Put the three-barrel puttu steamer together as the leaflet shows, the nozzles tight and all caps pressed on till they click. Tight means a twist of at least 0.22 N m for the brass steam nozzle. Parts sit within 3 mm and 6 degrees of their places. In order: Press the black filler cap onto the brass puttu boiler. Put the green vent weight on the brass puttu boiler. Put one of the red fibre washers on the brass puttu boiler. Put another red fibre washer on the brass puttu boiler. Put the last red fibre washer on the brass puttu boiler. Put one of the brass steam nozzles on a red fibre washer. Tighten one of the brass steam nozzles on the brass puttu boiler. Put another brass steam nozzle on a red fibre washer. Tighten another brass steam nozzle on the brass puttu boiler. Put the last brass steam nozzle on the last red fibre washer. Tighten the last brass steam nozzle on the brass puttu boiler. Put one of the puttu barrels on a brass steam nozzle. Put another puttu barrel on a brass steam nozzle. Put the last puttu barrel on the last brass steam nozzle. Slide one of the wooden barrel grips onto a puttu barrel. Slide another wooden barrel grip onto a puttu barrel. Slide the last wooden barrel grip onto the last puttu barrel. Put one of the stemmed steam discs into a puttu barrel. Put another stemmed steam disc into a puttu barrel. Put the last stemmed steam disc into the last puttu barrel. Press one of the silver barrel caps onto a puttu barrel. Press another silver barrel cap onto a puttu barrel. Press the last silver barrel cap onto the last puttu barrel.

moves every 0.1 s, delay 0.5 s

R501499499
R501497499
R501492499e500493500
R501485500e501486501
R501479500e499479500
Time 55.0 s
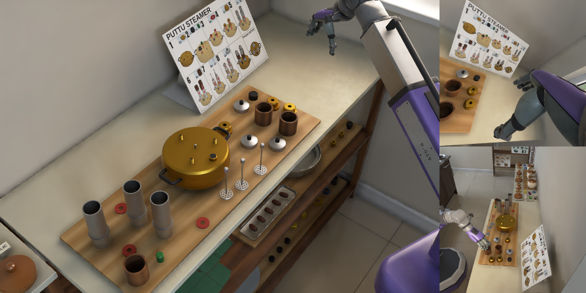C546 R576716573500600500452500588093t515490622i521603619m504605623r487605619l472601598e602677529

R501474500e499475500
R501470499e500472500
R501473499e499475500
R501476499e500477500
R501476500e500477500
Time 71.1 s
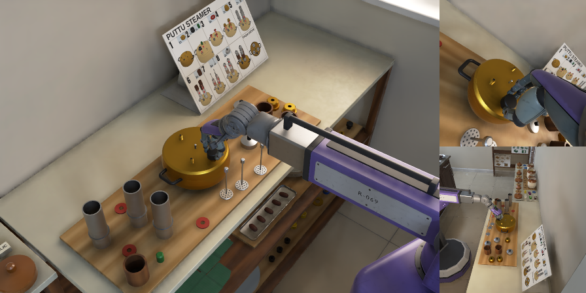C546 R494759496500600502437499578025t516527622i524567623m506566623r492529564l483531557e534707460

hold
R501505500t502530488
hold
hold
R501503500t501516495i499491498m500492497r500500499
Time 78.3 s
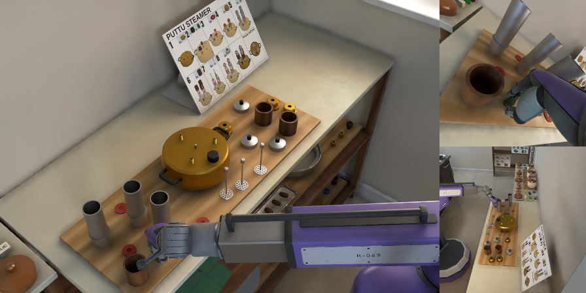C546 R460781425500600500452500588013t515534621i524561623m506563623r491531576l482532567e501726400

Rr500499496l500500498
Rt501508498r500499496l500500498
hold
Rr500500497
hold
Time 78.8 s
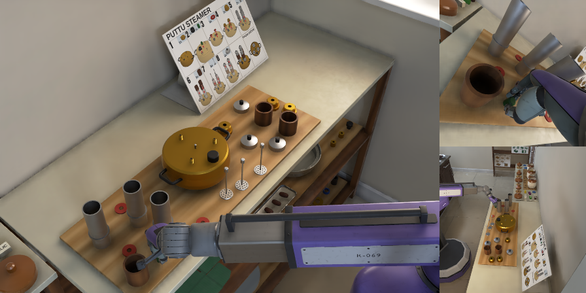C546 R460781425500600500452500588013t515533622i523561622m507562623r491529571l484530561e501726400

hold
R501498500r500501497
R501494500
R501489500
R501479501
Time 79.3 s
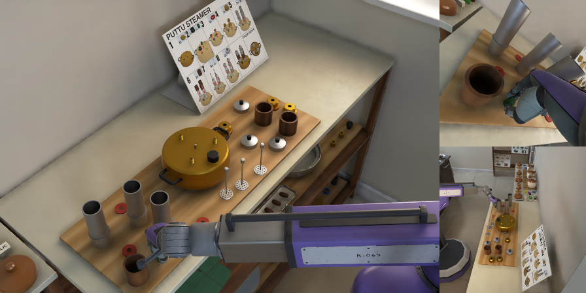C546 R460781425500600500452500588013t515533622i523560622m507562623r492528567l483531557e501726400

R501468501
R501456501
R501448501
R502443503t500509497
R502441505t500511496i500496499m499493497
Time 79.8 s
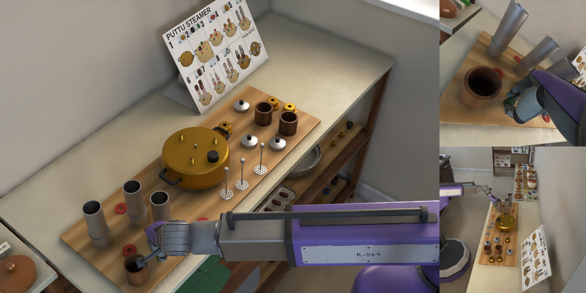C546 R460777425500600500452500588013t515533622i523560622m507562623r492529565l483531557e501722400

R504444510t501512496i499495499r500500498
R506449518l501500500
R509464530
R512484544
R515499553
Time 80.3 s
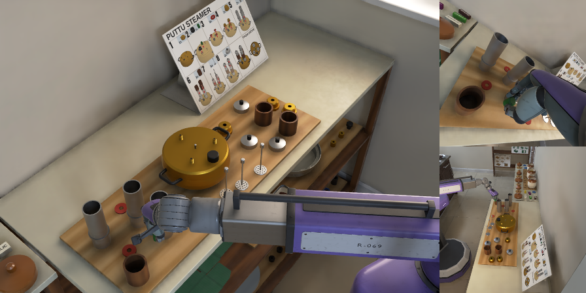C546 R460752426500600500452500588012t515534622i524560622m507562623r492529565l483531557e502702401

R516505556
R516505556
R516505556
R516505556
R516505555
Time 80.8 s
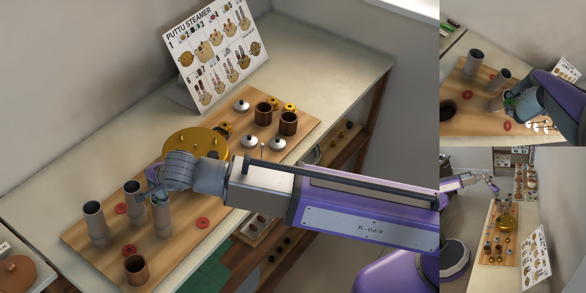C546 R463738440500600499452500587012t515534622i523560622m506562623r492529564l483531556e505690410

R516505555
R517505556
R516504554
R515504550
R514504546
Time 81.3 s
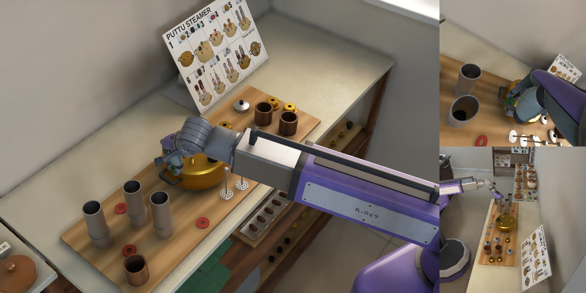C546 R470741468500600499452501587012t515534622i523560622m506562623r492529564l483531556e510692433

R513506542
R510510533
R507516522t500511496
R505518512
R503515505t499508498i500498500m500495498
